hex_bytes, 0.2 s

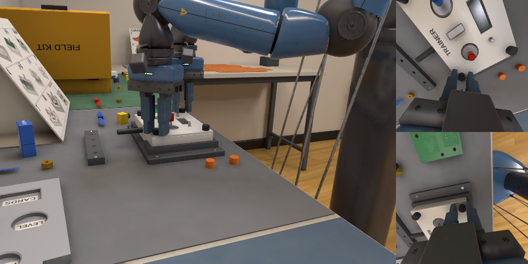R -36 177 770, 0 100 0, 94 0 35, 22. L -77 178 588, 0 100 0, 93 0 -37, 22. Base. Camera 238, 1 30 95, 100 -3 0

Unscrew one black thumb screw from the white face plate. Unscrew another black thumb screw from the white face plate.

8017FD7F87FD7FFD49C2D7FF7FE7F87ED812D48C2D800800800
